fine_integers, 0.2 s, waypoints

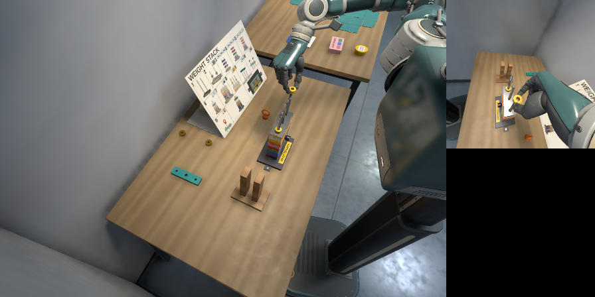R 278 -277 296, -23 24 -94, 70 71 1, 8, tips 16 30 124, 16 61 126, 7 44 66, -10 41 59, -21 39 54. Base. Camera 338 371 868, 15 -55 -82, -98 -21 -4
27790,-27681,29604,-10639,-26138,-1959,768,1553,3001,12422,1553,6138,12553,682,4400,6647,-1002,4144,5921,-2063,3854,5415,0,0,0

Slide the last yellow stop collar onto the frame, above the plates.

27867,-27671,29074,-10643,-26136,-1959,0,1657,3548,12354,1641,5502,12439,678,4406,6668,-1023,4243,5831,-2006,3851,5444,10,-21,1
